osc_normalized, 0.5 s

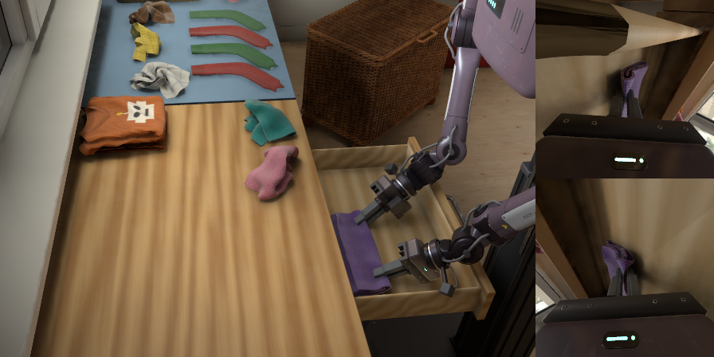R 242 -183 670, 77 21 -60, -61 0 -79, 7. L 241 -10 669, 77 -21 -60, 61 0 79, 7. Base. Camera 645 842 1717, -12 -75 -65, -99 13 3

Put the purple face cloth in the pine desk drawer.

[0.010, -0.019, 0.019, 0.005, 0.070, -0.002, 0.91, 0.017, -0.023, 0.027, 0.003, 0.059, 0.000, 0.89, 0.000, 0.000, 0.000]
